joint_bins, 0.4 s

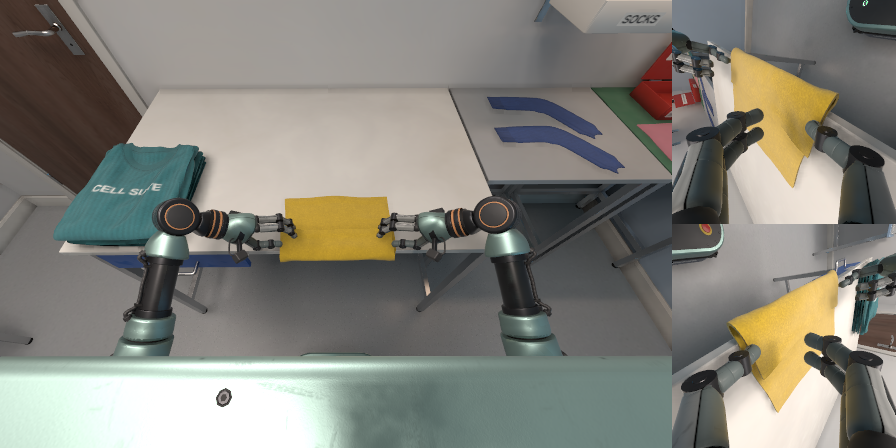R joints -2 19 117 64 -90 -58, 432 -134 852, 17 73 -67, 15 65 75, 48, tips 0 -35 146, 12 30 147, -12 30 147. L joints -2 18 118 63 -90 -57, 430 130 852, 18 -73 -66, -16 64 -75, 46, tips 0 33 146, 12 -30 147, -12 -31 147. Torso joints 662. Base. Head 0 58. Camera 122 0 1409, 53 0 -85, 0 -100 0

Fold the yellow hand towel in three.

110 159 130 161 157 121 97 128 130 128 128 129 128 128 129 128 111 156 130 159 155 122 96 128 129 128 128 128 128 128 128 128 128 128 128 128 128 128
